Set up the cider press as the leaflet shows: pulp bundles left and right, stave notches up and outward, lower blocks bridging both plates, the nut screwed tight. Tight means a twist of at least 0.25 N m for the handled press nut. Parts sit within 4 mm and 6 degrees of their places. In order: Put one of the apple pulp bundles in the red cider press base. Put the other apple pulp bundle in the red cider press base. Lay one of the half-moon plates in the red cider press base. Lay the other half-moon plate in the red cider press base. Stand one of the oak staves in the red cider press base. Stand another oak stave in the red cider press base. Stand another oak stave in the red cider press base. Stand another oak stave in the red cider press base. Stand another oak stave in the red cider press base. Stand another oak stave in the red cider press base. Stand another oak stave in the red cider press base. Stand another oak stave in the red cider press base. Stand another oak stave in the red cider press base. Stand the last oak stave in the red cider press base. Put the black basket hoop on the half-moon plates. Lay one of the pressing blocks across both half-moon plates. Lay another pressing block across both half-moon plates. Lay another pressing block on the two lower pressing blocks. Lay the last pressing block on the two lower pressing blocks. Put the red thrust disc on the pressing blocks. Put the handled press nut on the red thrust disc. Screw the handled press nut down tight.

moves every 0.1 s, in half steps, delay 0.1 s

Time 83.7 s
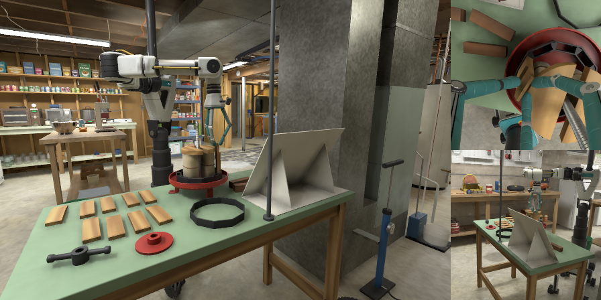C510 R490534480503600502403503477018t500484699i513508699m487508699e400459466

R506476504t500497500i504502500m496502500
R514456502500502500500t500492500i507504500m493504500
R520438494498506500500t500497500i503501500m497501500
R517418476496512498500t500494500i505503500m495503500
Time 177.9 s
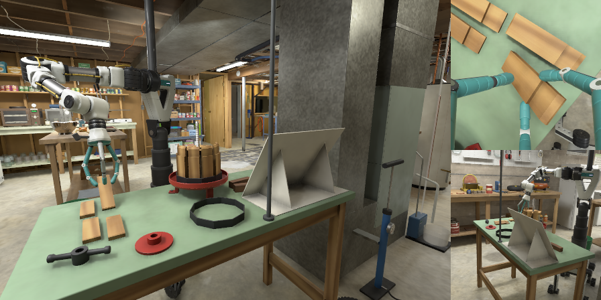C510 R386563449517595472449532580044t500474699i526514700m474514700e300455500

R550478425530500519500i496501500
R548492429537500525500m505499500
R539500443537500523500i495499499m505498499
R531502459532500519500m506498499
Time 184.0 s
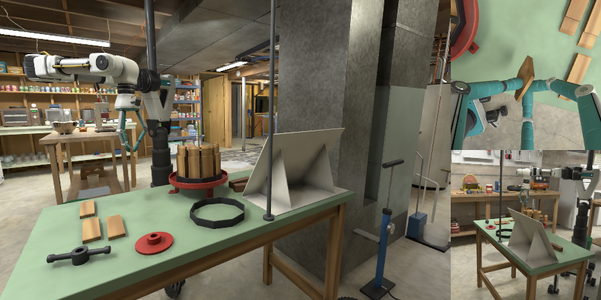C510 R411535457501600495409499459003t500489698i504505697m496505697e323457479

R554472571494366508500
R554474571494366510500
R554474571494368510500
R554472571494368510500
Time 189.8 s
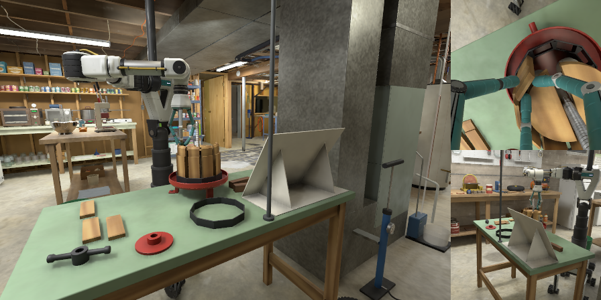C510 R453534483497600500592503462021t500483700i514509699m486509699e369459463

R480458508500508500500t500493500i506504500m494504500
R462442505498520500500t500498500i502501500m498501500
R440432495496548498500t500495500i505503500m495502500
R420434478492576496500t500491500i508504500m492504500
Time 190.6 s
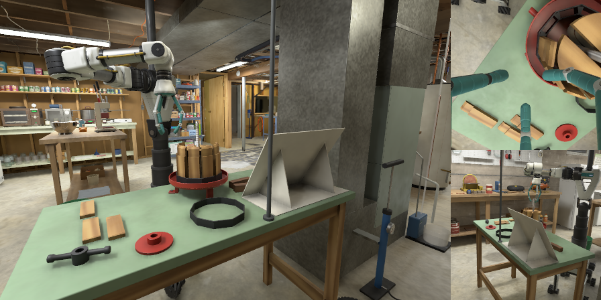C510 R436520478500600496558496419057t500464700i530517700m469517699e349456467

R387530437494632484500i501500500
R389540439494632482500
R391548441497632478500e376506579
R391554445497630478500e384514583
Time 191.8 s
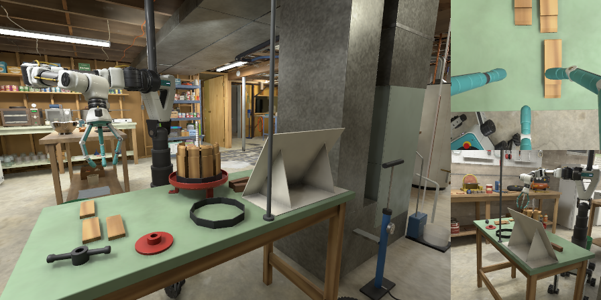C510 R386549448513597478401515508061t500463700i532518700m468518699e298460503

R443608473509614462500
R455604477507600466500e487550528
R468584483505572474500e496548518
R482562490502546484500e500538508
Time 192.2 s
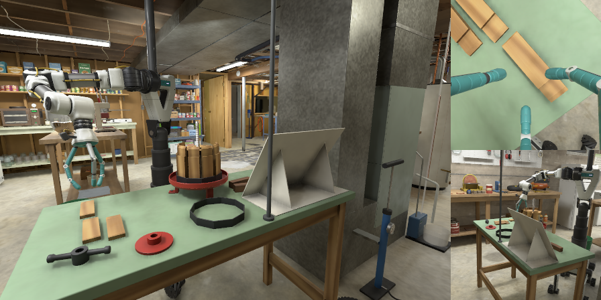C510 R376567442517595473433531568061t500463700i532518700m468518699e294466509

R492534496502522492500e504518498
Re504510496
hold
hold
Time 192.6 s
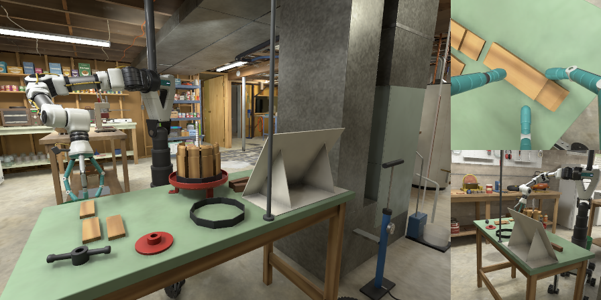C510 R373575440518594471451534580061t500463700i532518700m468518699e294470510

hold
hold
hold
R504498502
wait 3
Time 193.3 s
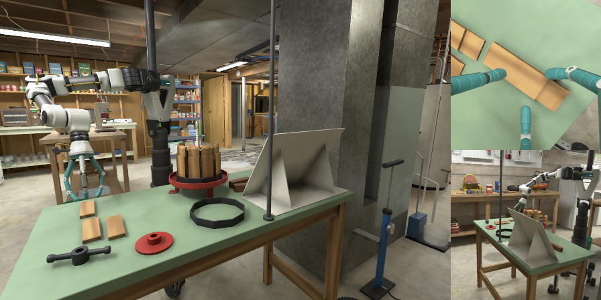C510 R373575440518594471451534580061t500463700i532518700m468518699e294471510

R502496502
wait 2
R502510502
R500522502
R500532500500502500500
R500532500
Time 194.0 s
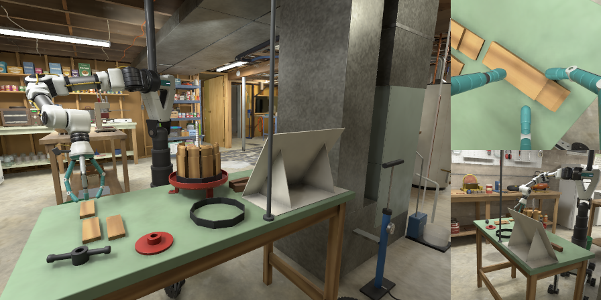C510 R373577440518594471451534580061t500463700i532518700m468518699e295471509

R500524502
R500512502498500502500t500503500i497499500m502499500
Rt500505500i496498500m507496500e502510500
Rt500505500i496498500m504498500
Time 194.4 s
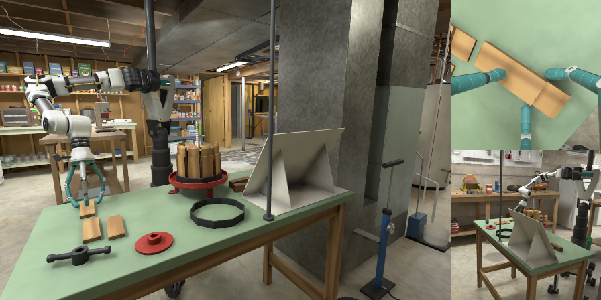C510 R373581440518594471451534580060t500463700i532518699m468518699e296471508

R502498502500500500500t500506500i496497500m504498500
Rt500505500i496497500m504498500
Rt500501500i499500500m501500500
Rt500504499i494497499m506497499
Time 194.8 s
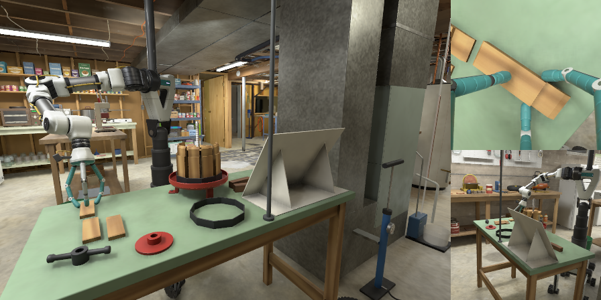C510 R373582440517594471451534580047t500471700i527515700m473515699e296472508

Rt500505498i493496498m507496498
Rt500506498i492496498m508496498
hold
R500494504t500501500
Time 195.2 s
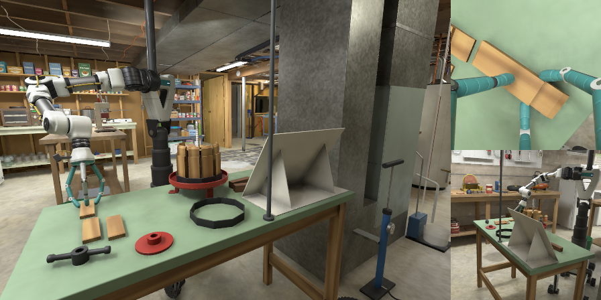C510 R373582440517594471451534580041t500476698i526513699m475513699e296473508

R498476508m507498499
R494454512t500495502i497501501m502501501
R494424516
R494402514i496501500e477480533
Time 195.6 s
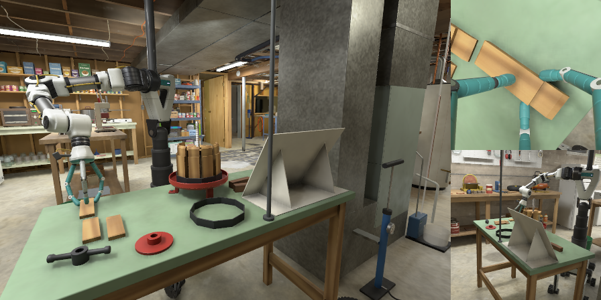C510 R373579440518594470451534580042t500476698i526513699m474513699e295472510

R508394492m504500499e490484514
R523402467502500502500
R537426441510500506500i495500499m505500499
R548454427520500512500m505500499
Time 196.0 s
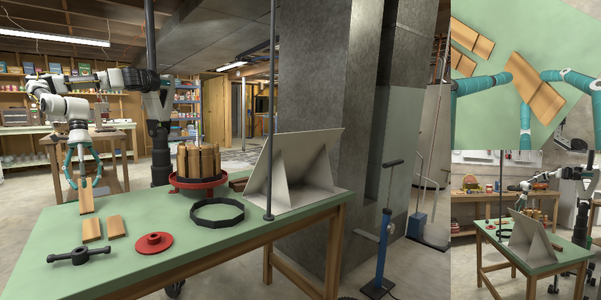C510 R373563440517594470451534580045t500473700i526514700m474514700e292468513

R550476425532500519500m506499499
R548492429539500525500i494499499
R539498443537500523500
R531502457532500521500i494498499m507499499
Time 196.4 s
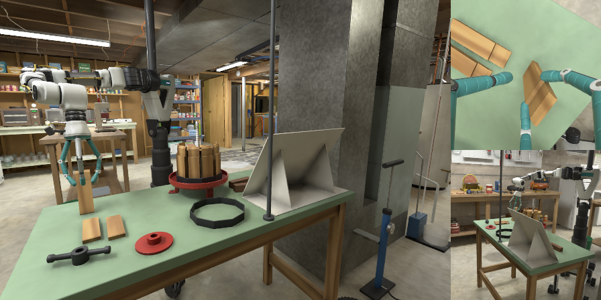C510 R380558429509599485449517584045t500473700i526515700m474515700e306464494

R517500476520500512500i493498498m507499498
R508498490m507498498
hold
Ri492499499m507498499
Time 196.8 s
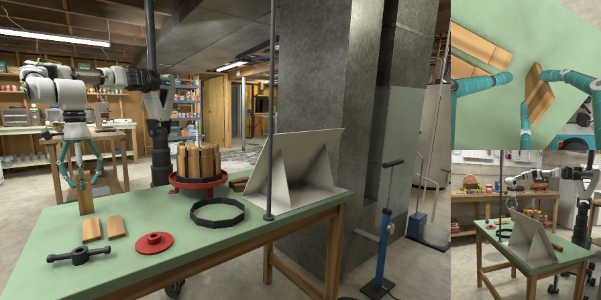C510 R383558424500600500448500585044t500473700i526514700m475514700e319461482

Rm508499499
Ri491499499
Ri491498498
Rm509499498
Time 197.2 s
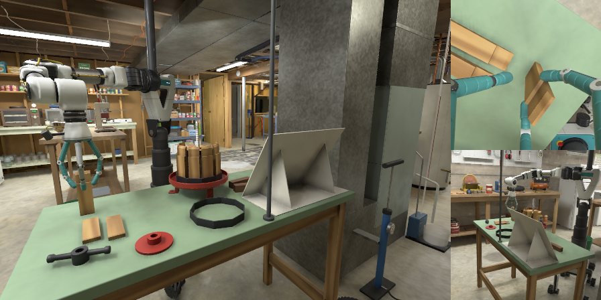C510 R383558424500600500448500585044t500473700i526514700m475514700e319461482

R498498504i490498498
Rm509498498
Rm510498498
R498496504i490498498
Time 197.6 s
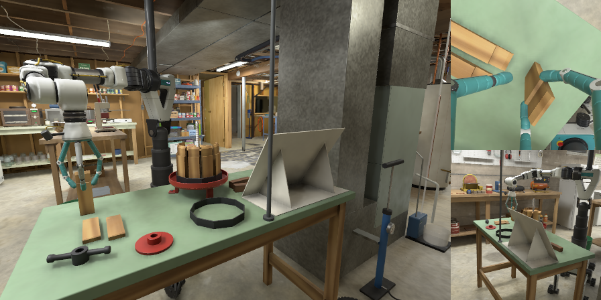C510 R383558424500600500448500585044t500473700i525514700m475514700e319461482

Ri489498498
hold
Ri489498497m511498498
R502500498i489499497
R508504488i488499497
R514506480
R517506474m512498498
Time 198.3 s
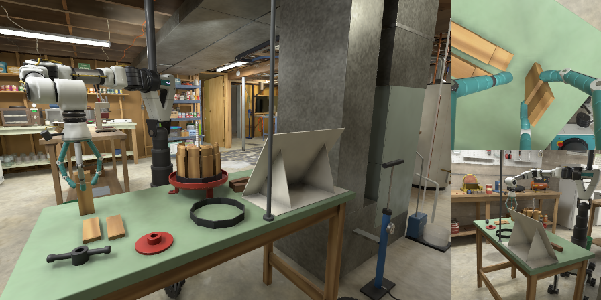C510 R383558423500600500448500585044t500473700i525514699m475514700e319461482

R515504478
R508502486i488499498m512499497
R504500496t500494500i493502498m507502498
R502500500t500489500i499506499m501506498
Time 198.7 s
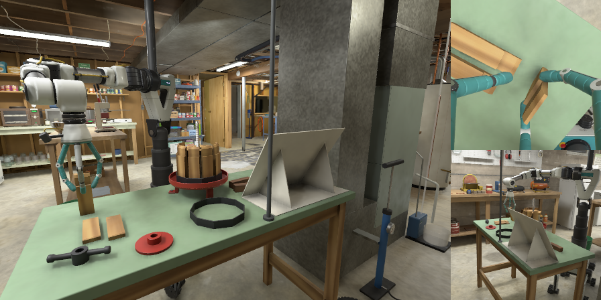C510 R386559419500600500448500585043t500473700i525514699m475514700e324461479

Rt500490500i501506499m500506498
R500496504i502505499m498505499
R494488512t500507500i501498501m498499501e492506506
R487476522t500502500i502497501m497497501e478508515
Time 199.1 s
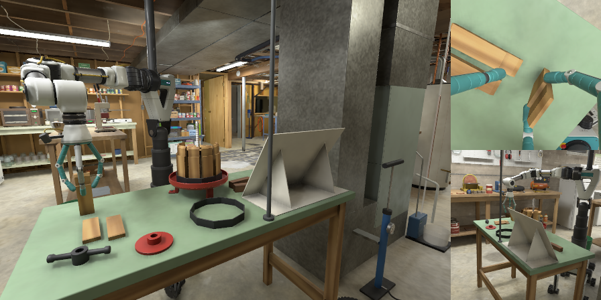C510 R386560418500600500448500585057t500461700i527520698m473520698e324461478

R481466534t500506499i494493500m505493500e467512523
R477456541t500512497i483488496m518488496
R475456547t500501500i498498500m502499501
R475458545t500500501i500500501m499500501
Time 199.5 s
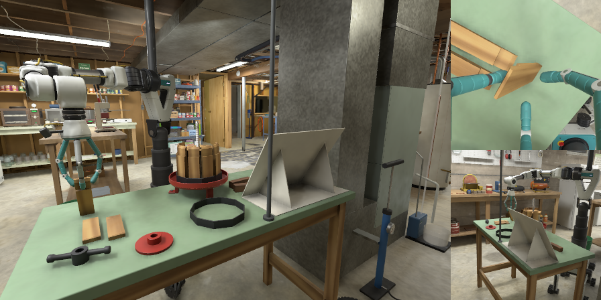C510 R384556422500600500448500585040t500471698i521512698m478513698e319462482

R479468536t500499502i506504503m494503503
R487480522i502501501
hold
Rt500501500
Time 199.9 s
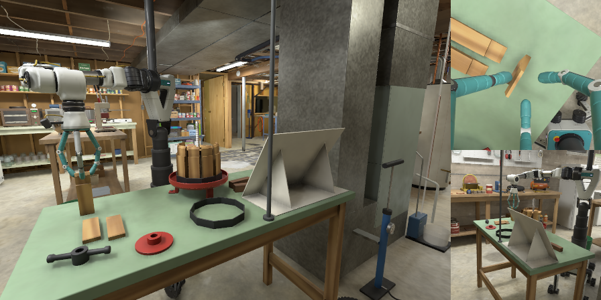C510 R380550428500600500448500585041t500472700i523513700m477513700e313463487

Rt500506500i494497500m506497500
Rt500512500i490494500m510494500
Rt500513500i489494500m512494500
Rt500512500i490494500m510494500
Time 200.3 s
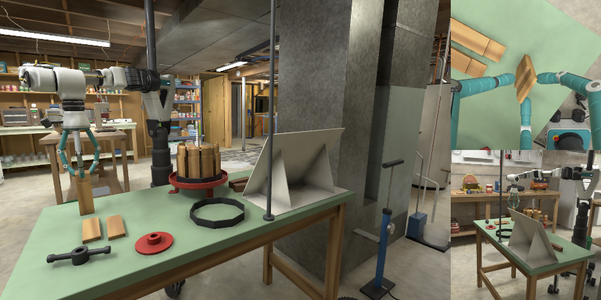C510 R380550429500600500448500585029t500479700i518510700m482510700e313463487

Rt500506498i493496498m508495497
Rt500513495i484491493m516490493
Rt500519492i479487489m522486489
Rt500520492i483487491m517487491
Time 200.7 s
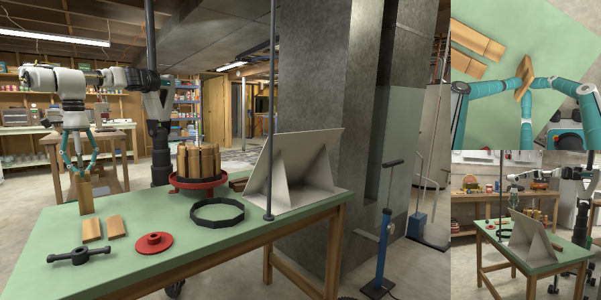C510 R380550429500600500448500585006t500488699i506506698m494505698e313463487

Rt500521491i485487492m516486491
Ri485486492
R500488504t500519492i485485492m516485491
R500474504t500519493i481487491m519486490
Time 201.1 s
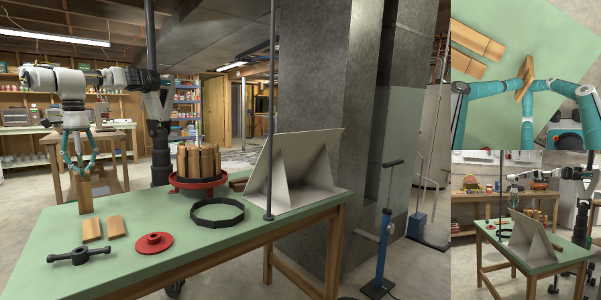C510 R380550429500600500448500585003t500489698i504505697m496505697e313463487

R500460504
R500454504
R500460504
R500474504
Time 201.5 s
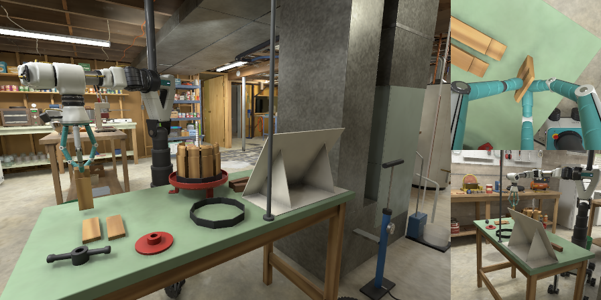C510 R380545429500600500448500585003t500489698i504505697m496505697e312463487

hold
hold
R500496502
hold
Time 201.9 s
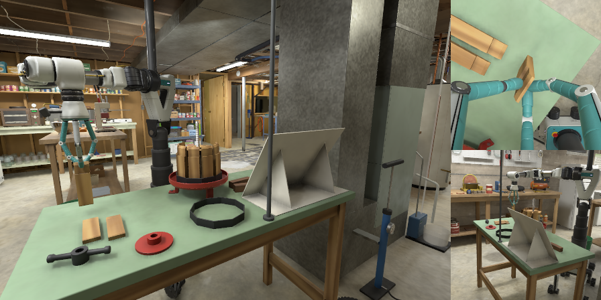C510 R380542429500600500448500585003t500489698i504505697m496505697e312462487

R502496504
R512492514498486500500
R525488531498468500500e500504500
R551478555498438502500i482486490e504504496
R572472580496412504500e514502488
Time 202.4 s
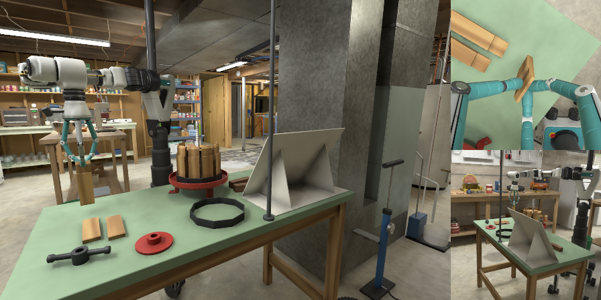C510 R382542430500600499443500582003t500489698i504505697m496505697e312462487

R592464598496390504500e522494481
R597464610496378506500e527490477
R601462614498372506500e541486467
R601464616500370508500e551488461
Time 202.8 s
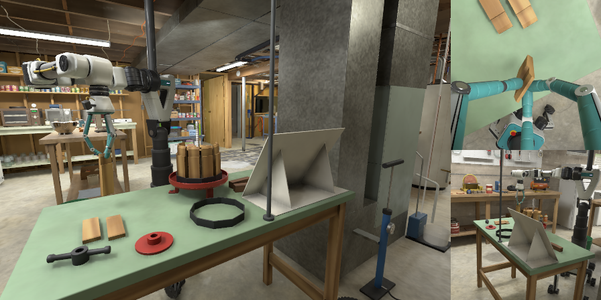C510 R395537444499600496408500539003t500489698i504505697m496505697e315462485

R601464614500370510500
R601464616500370510500
R601466614500372510500
R603468616500372510500
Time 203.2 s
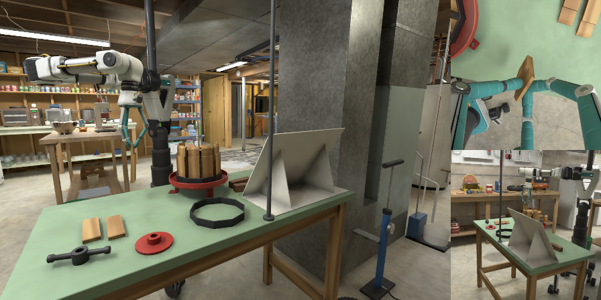C510 R412532463497600493406495465003t500489698i504505697m496505697e326459477

R603470614500372512500
R605472614502372514500
R607472613502372514500
R607476611502372516500
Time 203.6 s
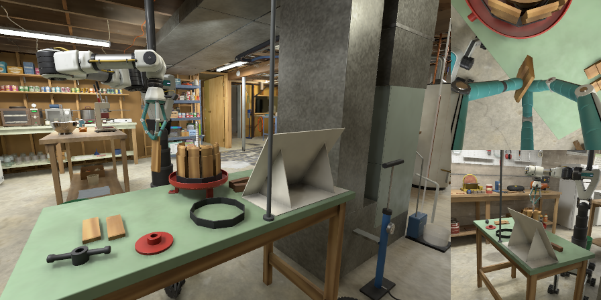C510 R429527481496599490455489411003t500489698i504505697m496505697e346455468

R610478605502376516500
R608484599502386516500
R598490574502410512500
R583498544502436508500
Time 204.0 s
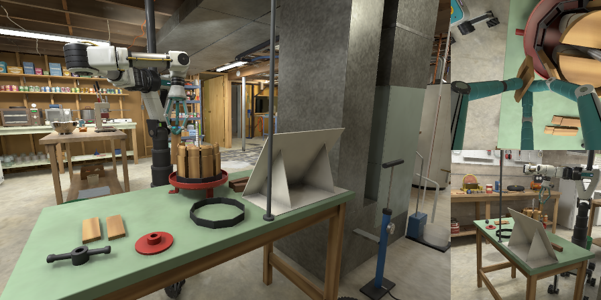C510 R447523498494599487526489404003t500489698i504505697m496505697e375452463

R562504505502464504500
R545510477
R531510467
R519508472
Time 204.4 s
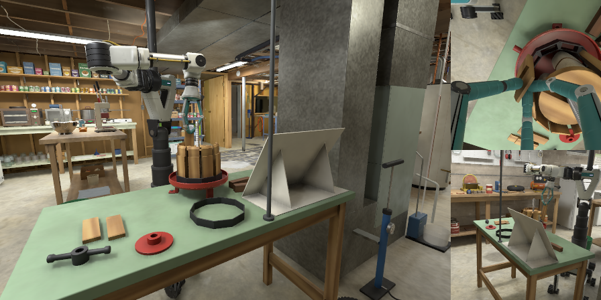C510 R459524502493599487553492415003t500489698i504505697m496505697e389452464

R510502484
hold
hold
hold
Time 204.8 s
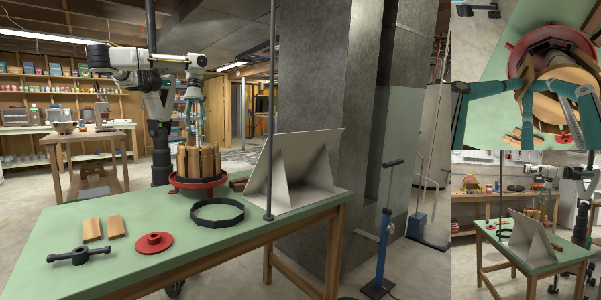C510 R462525498494599487553492415003t500489698i504505697m496505697e389452464

hold
R500500506496500500500
R500504508496500502500
R500508508496500502500
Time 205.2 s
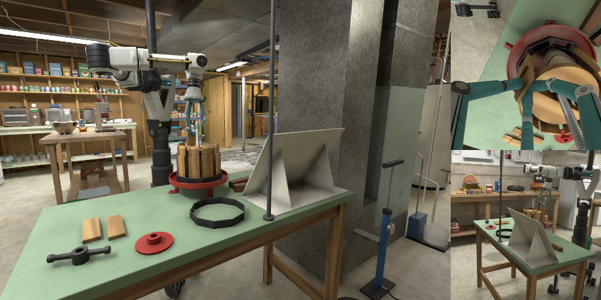C510 R462526498494599486553491415003t500489698i504505697m496505697e389452464

R498510506
R496508508
R494504510
R496504510
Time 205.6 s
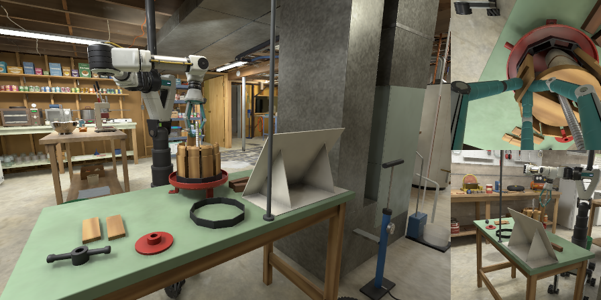C510 R462527498493599485553491415003t500489698i504505697m496505697e391453464

R500506506
R508506504502500502500
R514504500504500502500i483485491
R512502494510500500500e494474500
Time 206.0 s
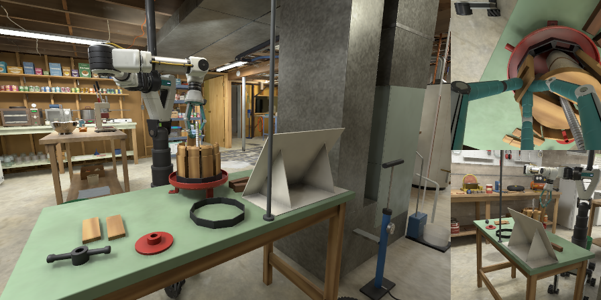C510 R462529499493599485553491415003t500489698i504505697m496505697e391453464

R504504484514500498500
R493508472518500494500i482487491
R483514468522500493500
R483516470518500492500
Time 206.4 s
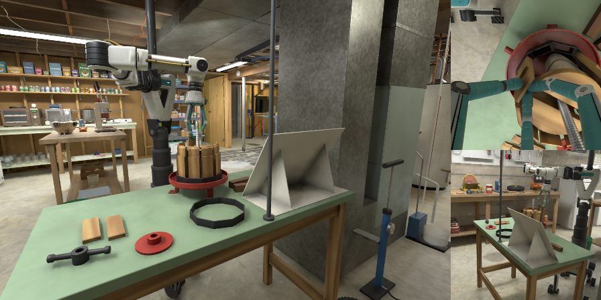C510 R463530496493600493553498415003t500489698i504505697m496505697e389451464

R485516478514500492500
hold
hold
hold
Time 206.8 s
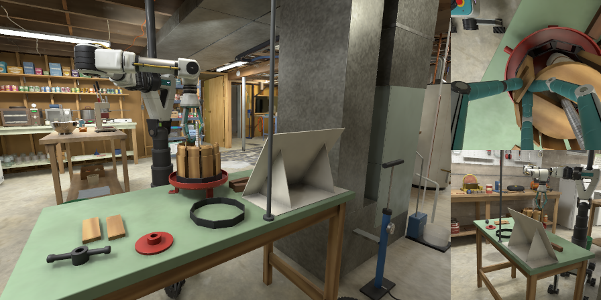C510 R461533493497600501553503415003t500489698i504505697m496505697e380454463

hold
hold
R498502502
R498506502t500514495i486490493m515489493
Rt500505498i495496498m505496498
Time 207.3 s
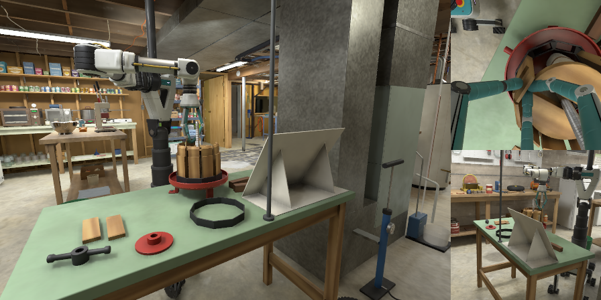C510 R461533493497600501553503415003t500489698i504505697m496505697e379454463

R500502504t500499500i501500500m499500500
Rt500499500i501501500m499501500
R500498504t500499500i502501500m499501500
Rt500499500i502501500m498501500
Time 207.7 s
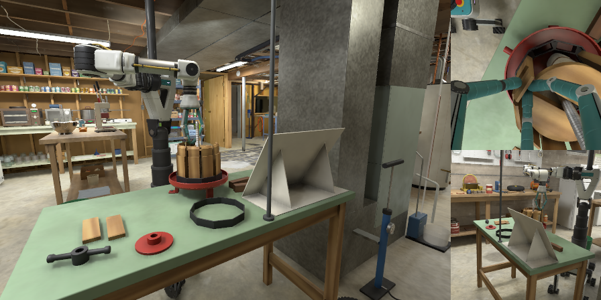C510 R461534493497600501553503415007t500487699i505506698m494506698e379454463

Rt500497500i503501500m497501500
Ri502501500
Rt500499500i505501501m495501501
Rt500499500i505501501m495501501
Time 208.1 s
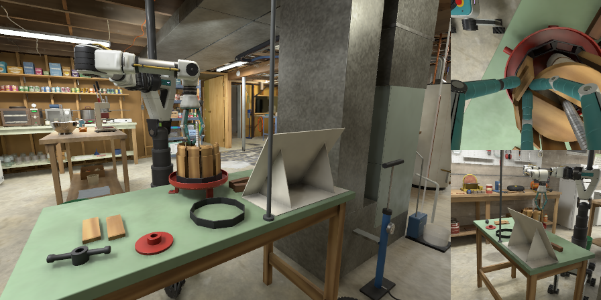C510 R461534493497600501553503415013t500484699i508508698m491507698e379454463

Ri505501502m495501501
Rt500499501
Ri502500501
R498488504i501500500
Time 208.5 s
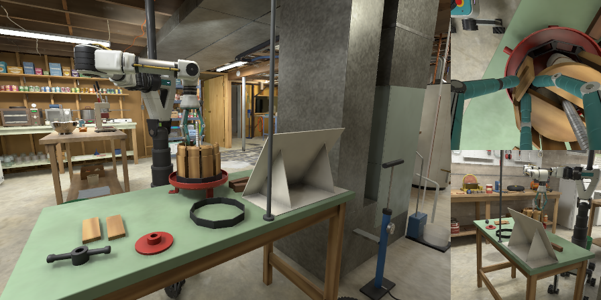C510 R461534493497600501553503415021t500483699i514509700m486508699e379454463

R496478506500502500500t500497500i503501500m497501500
R488460512500506500500t500493500i507504500m493504500
R474446513498516500500t500498500i502501500m498501500
R454440497496540498500t500495500i504502500m495503500
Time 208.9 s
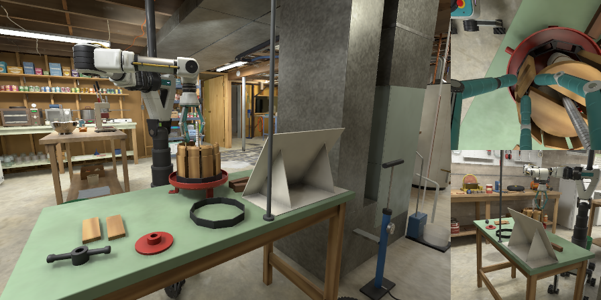C510 R460531493497600502551503414031t500478700i519511700m481511699e379453463

R435444472494564494500t500491500i507504500m492504500
R415466438494590492500t500487500i511506500m489507500
R406488414494608490500i509505500m492505500
R402512396494618490500
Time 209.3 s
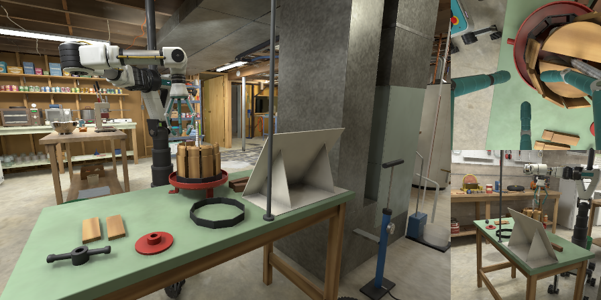C510 R449523488501600499516499401052t500467700i527516700m472516699e366452464

R405528392494620488500
R409540388496620486500
R413548388496620484500
R415554388498620482500e395520548
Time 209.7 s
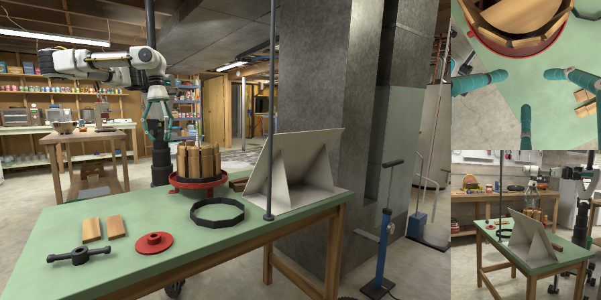C510 R434528469506600494449498414057t500465700i530517700m470518699e344456469

R419558386500620480500e409520548
R421562386503620478500
R423564386505620478500
R427566388507620476500
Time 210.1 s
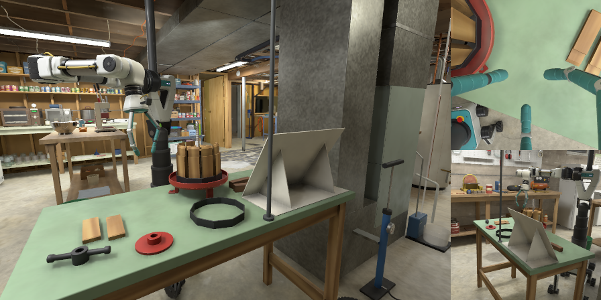C510 R421538449511599489406507467057t500465700i530517700m470518699e328459476

R429570388507620474500
R433574388507618472500
R435578388509616472500
R438584393511610472500
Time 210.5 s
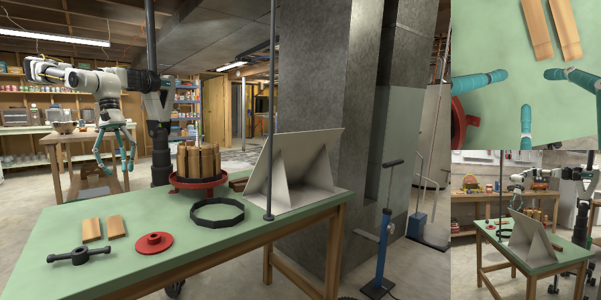C510 R410550429517597485408521534057t500465700i530517700m470518699e321459480

R440590397511598474500
R446594409507576478500
R454590423504550484500
R465574445500528492500
